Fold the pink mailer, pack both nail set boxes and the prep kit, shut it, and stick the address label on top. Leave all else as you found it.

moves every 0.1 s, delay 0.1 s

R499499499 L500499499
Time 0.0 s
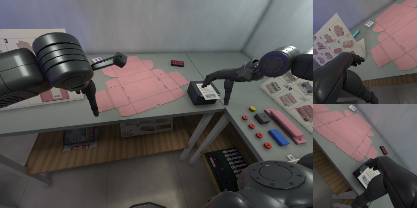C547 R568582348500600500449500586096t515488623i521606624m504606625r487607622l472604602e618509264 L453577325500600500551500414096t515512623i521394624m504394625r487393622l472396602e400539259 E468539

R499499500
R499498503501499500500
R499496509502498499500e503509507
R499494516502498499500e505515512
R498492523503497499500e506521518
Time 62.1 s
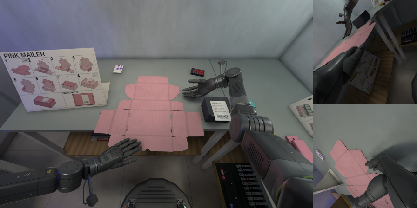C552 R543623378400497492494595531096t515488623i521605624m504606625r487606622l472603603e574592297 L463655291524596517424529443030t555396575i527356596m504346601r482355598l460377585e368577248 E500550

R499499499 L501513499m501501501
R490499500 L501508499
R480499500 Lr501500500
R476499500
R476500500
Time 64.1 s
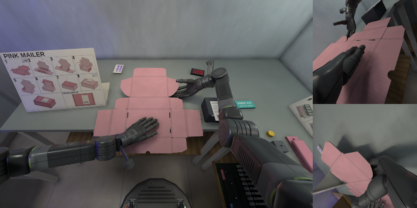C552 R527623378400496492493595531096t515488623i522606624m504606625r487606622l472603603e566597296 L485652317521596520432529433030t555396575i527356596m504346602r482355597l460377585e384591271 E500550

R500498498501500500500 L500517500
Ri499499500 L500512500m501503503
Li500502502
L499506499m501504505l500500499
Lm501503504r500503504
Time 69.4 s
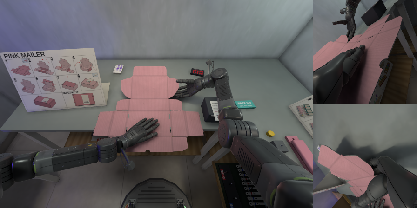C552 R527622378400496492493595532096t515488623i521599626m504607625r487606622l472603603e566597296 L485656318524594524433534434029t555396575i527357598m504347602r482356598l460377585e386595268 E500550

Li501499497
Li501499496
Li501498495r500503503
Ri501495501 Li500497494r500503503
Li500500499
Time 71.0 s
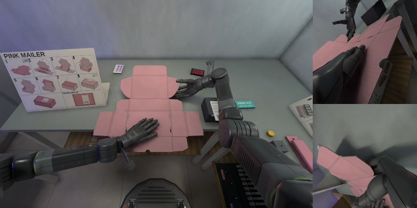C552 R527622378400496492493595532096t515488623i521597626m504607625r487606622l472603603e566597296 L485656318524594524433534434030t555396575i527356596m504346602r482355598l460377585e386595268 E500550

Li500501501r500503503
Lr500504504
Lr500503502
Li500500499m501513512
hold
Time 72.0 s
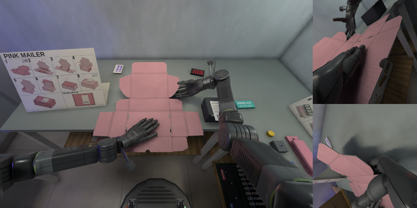C552 R526619373402492480483586548096t515488623i522598626m504606625r487606622l472603603e566601292 L485656318524594524433534434030t555396575i527356596m504347602r482356598l460377585e386595268 E500550

R498488471528481506500e520504491 Li500503502
R496492470527479502500e514500495 Li500502502r500502501
R495498470526478499500i499496501e507500498 Li500501500
R494503471526477497500 Lr500500501
R496508473525476495500 Lm500513513r500501502
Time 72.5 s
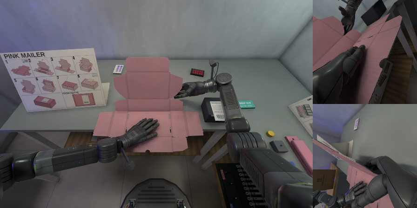C552 R525615357417505445455552573096t515488623i522597627m504606625r487606622l472603603e573604287 L485656318524594524433534434030t555396575i527356596m504346602r482357597l460377585e386595268 E500550

R498510475525476493500i498497500 Li500501502
R501513478525477493500i498498500 Li500501502r501502503
R503515480526478493500
R503516483526479493500i499499500 Lr501503504
R502515485526480491500 Lm501514513r500502504
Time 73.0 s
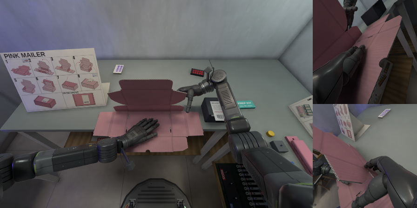C552 R525622344449546427429525566096t515488623i520597626m504606625r487606622l472603603e575604287 L485656318524594524433534434030t555396575i527356596m504346601r483356597l460377585e386595268 E500550

R501515487526481488500
R500512489523484489500i499497501
R500506494513491493500 Lr500501502
Lr500501501
R501501500500500500500 Lr500501501
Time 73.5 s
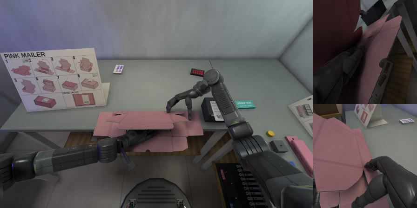C552 R527630338480579442415514550096t515488623i520598626m504606625r487606622l472603603e578606284 L485656319524594524433534434030t555396575i527356596m504346602r482355598l460377585e386595268 E500550

Li500502502m500514513
Ri500498500 Lr500501501
R500501500
hold
Ri499498500 Lm501514514
hold
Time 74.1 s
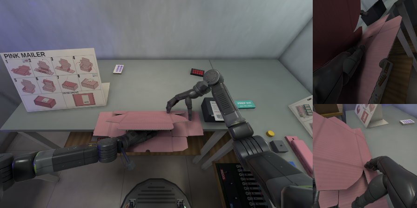C552 R527630338480580443414514550096t515488623i521598626m504606625r487606622l472603603e578606283 L485656318524594524433534434030t555396575i527357597m504346602r482355597l460377585e386595268 E500550

Ri499497501 Lr500502501
Ri499495502
Ri499495501 Lm501514513
Ri499496500 Lr500501501
Ri499498500 Lr500500501
Lm501514513
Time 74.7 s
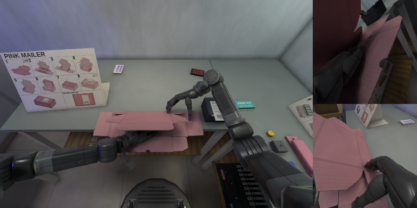C552 R527630338480580443414514550096t515488623i521597626m504606625r487606622l472603603e578606283 L485656318524594524433534434030t555396575i527357597m504346602r482355597l460377585e386595268 E500550

Ri499497501 Lr500501502
Ri500497501
Lr500502502
Li500502502
R500499502495503501500i499498500
R501493507483511507500 Li500502503m501514513
R500486512472519511500i499499500
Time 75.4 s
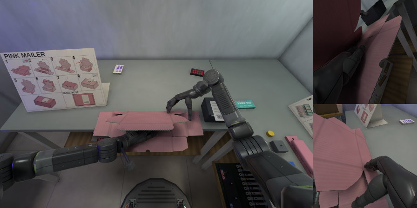C552 R527630338478578442415514551096t515488623i521597626m504606625r487606622l472603603e578606284 L485656318524594524433534434030t555396575i527357597m504347602r482355598l460377585e386595268 E500550

R499482516468523511500
R498481519469524510500 Li500501502
R498482522469526509500i501499500 Li500501501m501514513
R500483525470527509500 Li500502502r500501501
R505486529470527508500i501503499 Li500503503
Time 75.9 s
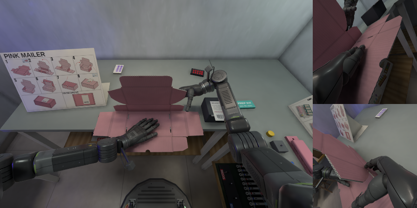C552 R525619347438532428436533570096t515488623i520597626m504606625r487606622l472603603e574604288 L485656318524594524433534434030t555396575i527356597m504347602r482356598l460377585e386595268 E500550

R514489529473523506500i501508499 Li500501501
R527490522482514502500i500508498
R539490515491507499500i500506499
R544490511495504498500
R539491508497502499500
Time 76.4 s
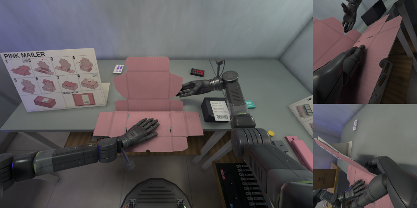C552 R535612360415501448457557570096t515488623i521605624m504606625r487606622l472603603e577600290 L485656318524594524433534434030t555396575i527356597m504347602r482355597l460377585e386595268 E500550

R522495504
R506498501
hold
hold
hold
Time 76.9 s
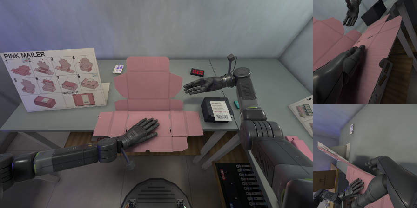C552 R545610362414500449459559570096t515488623i521606624m504606625r487606622l472603603e581594293 L485656318524594524433534434030t555396575i527356597m504347602r482355597l460377585e386595268 E500550

hold
R499501501
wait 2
Li501502502
Lr500501502
hold
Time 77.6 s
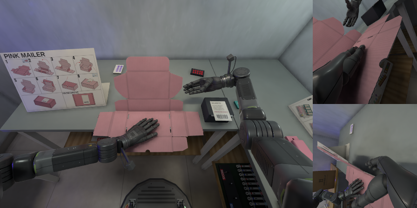C552 R545610362414500449459559570096t515488623i521606624m504606625r487606622l472603603e581594293 L485656318524594524433534434030t555396575i527357597m504347602r482355597l460377585e386595268 E500550

hold
Lr501500500
hold
Li500501502
hold
Lr499500500
Li500501501
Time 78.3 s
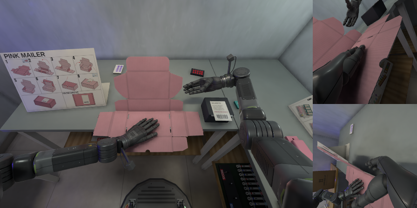C552 R545610362414500449459559570096t515488623i521606624m504606625r487606622l472603603e581594293 L485656318524594524433534434030t555396575i527356597m505347602r483355597l460377585e386595268 E500550

Li500502501
Li500501501r500501501
Li500502501
Li500501500
Li500501499r500500499
hold
Li500500499r501500500
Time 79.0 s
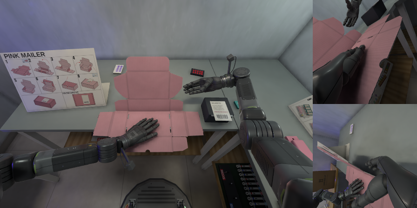C552 R545610362414500449459559570096t515488623i521606624m504606625r487606622l472603603e581594293 L485656318524594524433534434029t555396575i527357598m504347602r482355597l460377585e386595268 E500550

Li500500498r500500501
Li500499497r500500501
Li500498496
Li500498495
Li500497494r500499499
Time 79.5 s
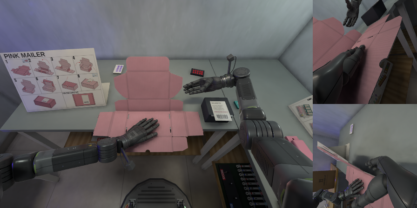C552 R545610362414500449459559570096t515488623i521606624m504606625r487606622l472603603e581594293 L485656318524594524433534434030t555396575i527356597m504347602r482354597l460377585e386595268 E500550

Li500497494
Li500501501
Lr500500499
Li500502504
Li500502503r500501500
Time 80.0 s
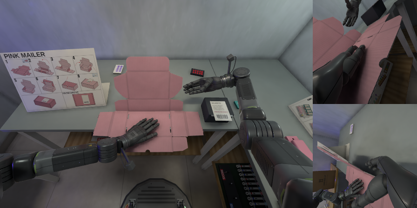C552 R545610362414500449459559570096t515488623i521606624m504606625r487606622l472603603e581594293 L485656318524594524433533434031t555396575i527356595m504346601r482354597l460377585e386595268 E500550

Li500501502m500515515
Lr500501501
Lr500500499
Li500501501m501514514
Lm501515514r500499498
Lr500499498
Lr500499498
Lm501514513r500499497
Lm501513512r500499497
Lr500498495
Lr500497494
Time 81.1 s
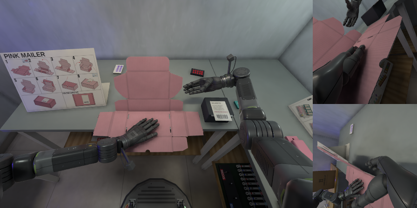C552 R545610362414500449459559570096t515488623i521606624m504606625r487606622l472603603e581594293 L485656318524594524433534434030t555396575i527356596m504346602r482355598l460377585e386595268 E500550

Lm501514513r499497494
Lr500501501
Li500501502r500502504
Lm501515514
Lr500501503
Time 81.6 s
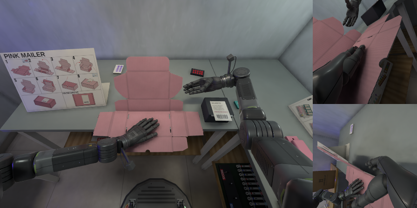C552 R545610362414500449459559570096t515488623i521606624m504606625r487606622l472603603e581594293 L485656318524594524433533434031t555396575i527356596m504346601r482354595l460377585e386595268 E500550

hold
Li501502502
Lm501515514r500503502
Lr501503503
Li500501501m501515514r500502501
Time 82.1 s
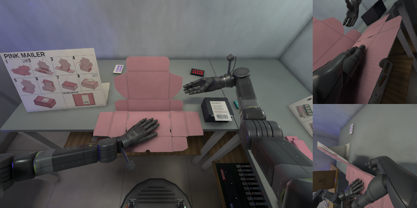C552 R545610362414500449459559570096t515488623i521606624m504606625r487606622l472603603e581594293 L485656318524594524433534434030t555396575i527356597m504346602r482355597l460377585e386595268 E500550

Lr500501500
Lr500501500
Lr500501501
hold
Li500502502r500500501
Lr500501501
Lr500501502
hold
Lr500500501
